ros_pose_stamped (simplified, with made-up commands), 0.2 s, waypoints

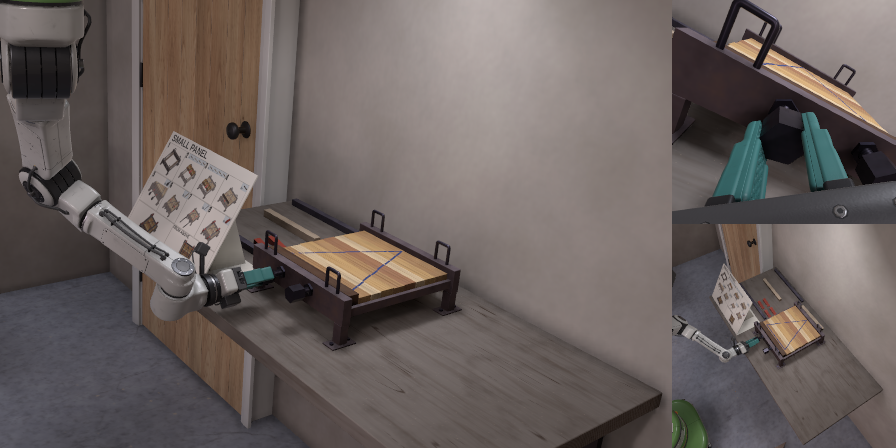R 812 25 85, 100 0 0, 0 -77 64, 31. Base. Camera -132 -1337 842, 60 72 -35, 78 -61 8
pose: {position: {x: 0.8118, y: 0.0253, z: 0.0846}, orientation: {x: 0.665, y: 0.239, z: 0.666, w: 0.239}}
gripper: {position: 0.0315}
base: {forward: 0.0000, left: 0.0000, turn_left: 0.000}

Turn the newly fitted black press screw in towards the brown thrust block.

pose: {position: {x: 0.8119, y: 0.0253, z: 0.0853}, orientation: {x: 0.705, y: 0.057, z: 0.704, w: 0.056}}
gripper: {position: 0.0000}
base: {forward: -0.0001, left: -0.0002, turn_left: 0.000}
